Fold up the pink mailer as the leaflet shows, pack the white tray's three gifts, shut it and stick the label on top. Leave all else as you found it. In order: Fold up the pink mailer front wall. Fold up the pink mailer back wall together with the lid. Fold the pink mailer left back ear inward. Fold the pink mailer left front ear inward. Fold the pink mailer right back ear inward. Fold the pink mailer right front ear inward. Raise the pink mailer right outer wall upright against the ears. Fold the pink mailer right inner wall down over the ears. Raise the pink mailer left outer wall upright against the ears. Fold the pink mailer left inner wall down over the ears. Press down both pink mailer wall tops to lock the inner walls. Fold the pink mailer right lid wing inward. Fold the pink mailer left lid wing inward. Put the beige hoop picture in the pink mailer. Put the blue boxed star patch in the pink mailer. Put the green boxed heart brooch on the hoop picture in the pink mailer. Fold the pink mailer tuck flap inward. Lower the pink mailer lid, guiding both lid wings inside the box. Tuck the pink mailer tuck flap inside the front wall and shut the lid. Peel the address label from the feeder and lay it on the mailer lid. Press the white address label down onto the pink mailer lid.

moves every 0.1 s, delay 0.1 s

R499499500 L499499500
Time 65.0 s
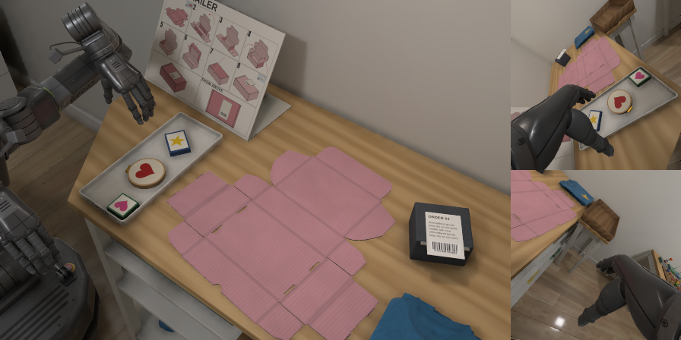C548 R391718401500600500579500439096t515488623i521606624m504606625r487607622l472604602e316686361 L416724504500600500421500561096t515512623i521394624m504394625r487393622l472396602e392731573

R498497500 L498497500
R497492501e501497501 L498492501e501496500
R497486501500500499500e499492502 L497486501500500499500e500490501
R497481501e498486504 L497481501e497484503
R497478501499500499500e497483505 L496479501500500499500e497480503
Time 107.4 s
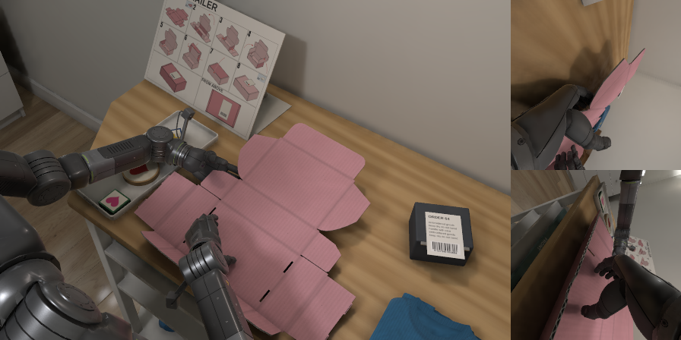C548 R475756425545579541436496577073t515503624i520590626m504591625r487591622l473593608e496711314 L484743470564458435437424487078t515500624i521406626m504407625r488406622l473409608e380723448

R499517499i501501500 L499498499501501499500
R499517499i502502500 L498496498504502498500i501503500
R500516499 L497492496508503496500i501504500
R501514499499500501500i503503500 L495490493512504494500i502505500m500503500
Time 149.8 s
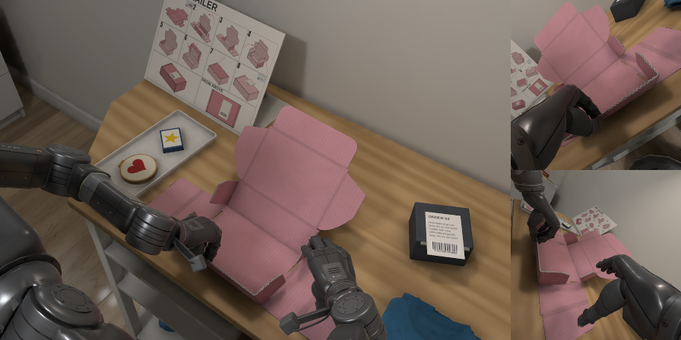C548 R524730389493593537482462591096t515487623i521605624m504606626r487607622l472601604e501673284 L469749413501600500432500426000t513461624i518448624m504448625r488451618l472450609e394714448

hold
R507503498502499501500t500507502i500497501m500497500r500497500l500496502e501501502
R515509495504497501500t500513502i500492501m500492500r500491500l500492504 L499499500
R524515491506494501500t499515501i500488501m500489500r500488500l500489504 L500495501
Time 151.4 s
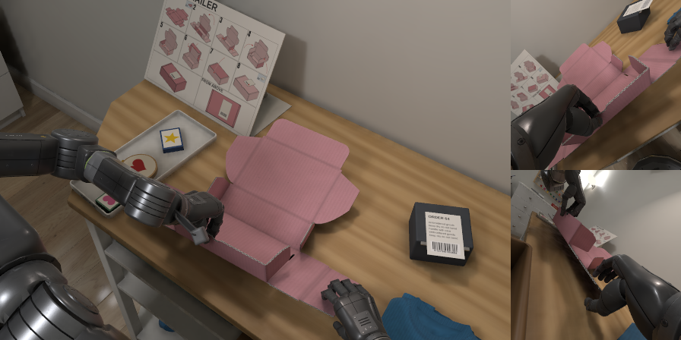C548 R532751385479581555471441575048t515515624i521578625m504579625r488580622l472581609e496702297 L471732415500600500433500426000t514460624i517447624m504448625r488452618l472450609e400707450

R491497507t500499500 L499500500
R494497505499500500500 L498504499
R496495502499499500500 L497509498
R497494501498499499500 L496514497
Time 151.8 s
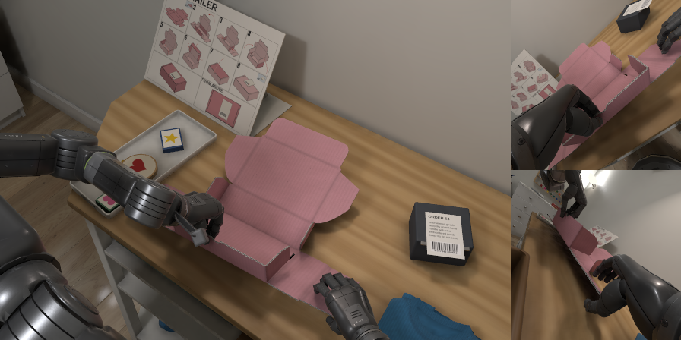C548 R530750387479581554470442576049t515515624i521579625m504579625r488580622l472581609e496702296 L471735415500600500433500426000t514460624i517447624m504448625r488452618l472450609e399708450

R496492501498498499500 L495518496
R495491502498498499500 L496519497
R496491502498499499500 L496519498
R497492502498499499500 L497520499
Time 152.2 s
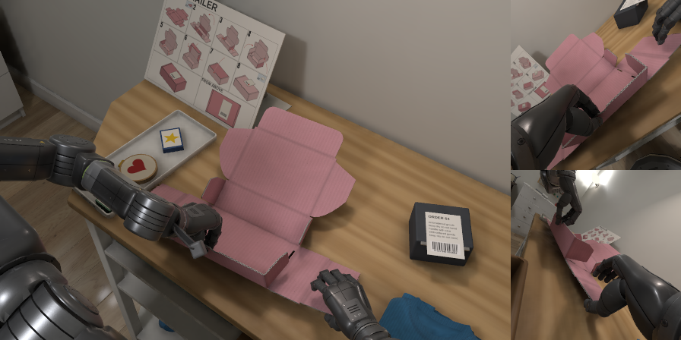C548 R529748387479583551468444577050t515514624i521579625m504579625r488580622l472581609e497700295 L470742413500600500433500426000t515460624i517447624m504449625r488453617l472450609e397711449

R497493502498499499500 L497519499
R493487506495497498500 L498516499t506470485r500501499
R489480510492496497500 L498511499
R486474513490495495500 L499505500
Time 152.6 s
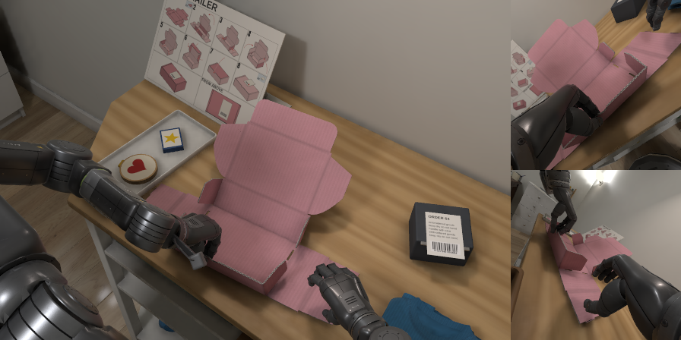C548 R526742390480588543463452579050t515514624i521579625m504579625r488580622l472581609e499696295 L469749413500600500433500426000t515460624i517447624m504449625r488453617l472450609e394714448

R484475513490495495500
R483477515489495495500 L499500500
R481481516489495494500 Li502518492m500505497r501500500
R480483518489494494500
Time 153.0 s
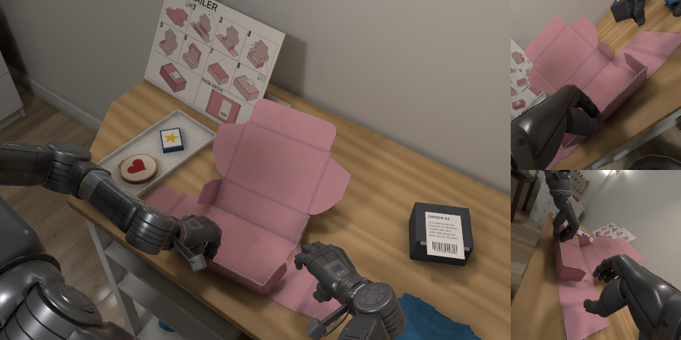C548 R519734395485595528453468583050t515514624i521579625m504579625r488580622l472581609e502690297 L469749413500600500433500426000t516460624i520447625m504449625r489453617l472450609e394714448

R479485518489494494500 Lt505470485i501516493
R478487519489495493500 Lt503470484i498514494r499495503
R477490519489495493500e510495521
R476492520489495493500 Le503498502
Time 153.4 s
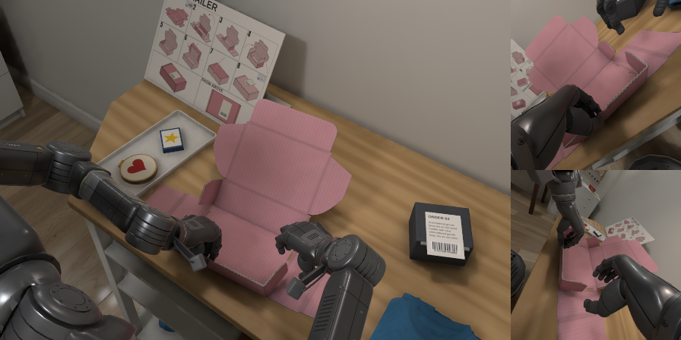C548 R511730402492599512445486582050t515514624i521579625m504579625r488580622l472581609e506688304 L469749413500600500433500426000t516459623i520446625m503449625r488449619l472450609e394714448

R476494520489495493500 Lt502471485i499517493
R476497520490495493500
R477498519492495494500 Li500518491
R481499515493495495500 Li501519490
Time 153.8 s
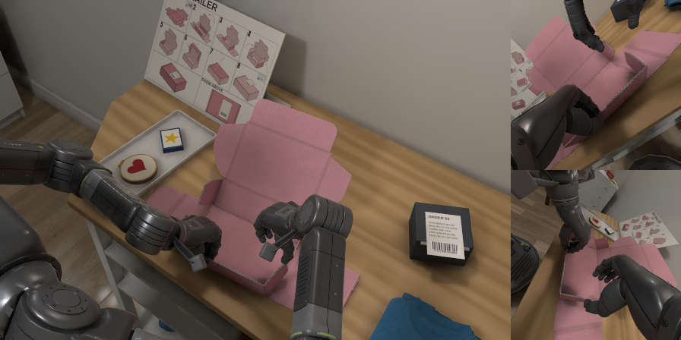C548 R502729409501600498439502579050t515514624i521579625m504579625r488580622l472581609e509689316 L469749413500600500433500426000t516459623i520446625m503448625r488448620l472450609e395714448

R485499511495497496500
R492500506 Li499516493
R498499501 Lt501471485i498514494
R507499492502500501500
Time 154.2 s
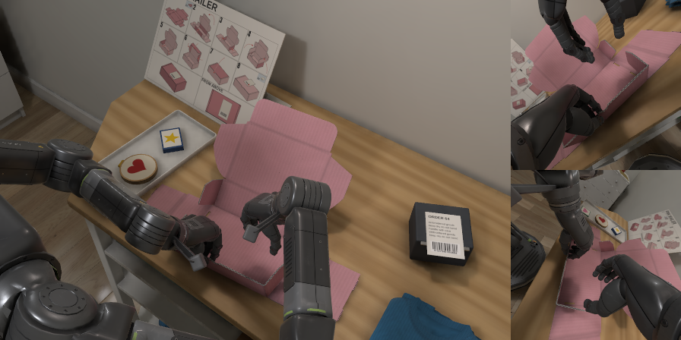C548 R500729411504600495437506578050t515514624i521579625m504579625r488580622l472581609e510689321 L469749413500600500433500426000t517459624i524446625m503449625r488448620l472450609e395714448

R515500485504499503500
R524500477506500505500
R530501473507500506500
R532505471506500505500
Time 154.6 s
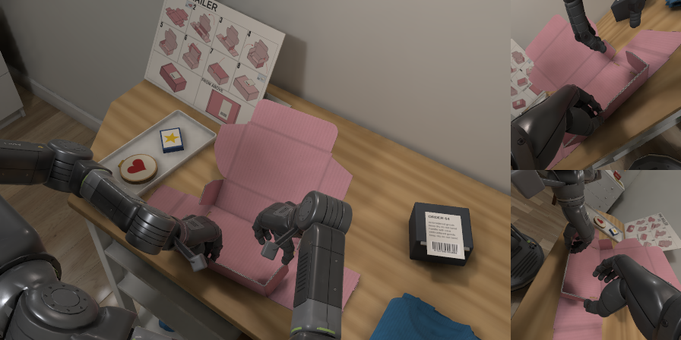C548 R510730402497600504437496578050t515514624i521579625m504579625r488580622l473581609e508688311 L469749413500600500433500426000t517459624i524446625m503449625r488448620l472450609e395714448

R531510472
R529511474e497494485
R527508476
R515493486498500498500 Lt499471485
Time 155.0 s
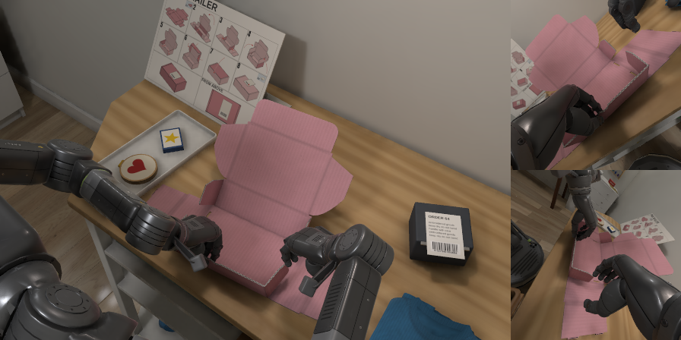C548 R522734391496600505437494577050t515514624i521579625m504579625r488580622l472581609e507686305 L469749413500600500433500426000t517459624i524446625m503449625r488448620l472450609e395713448

R502479496496500497500
R492474506496500496500
R489481510497500497500
R491490508
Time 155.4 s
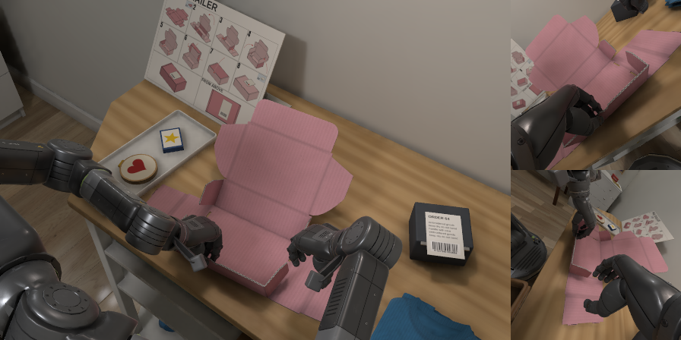C548 R520725393500600501437500578050t515514624i521579625m504579625r488580622l472581609e508684306 L469749413500600500433500426000t517459624i524446625m503449625r488448620l472450609e395713448

hold
hold
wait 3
R498499500 Lt498472485i496515493
hold
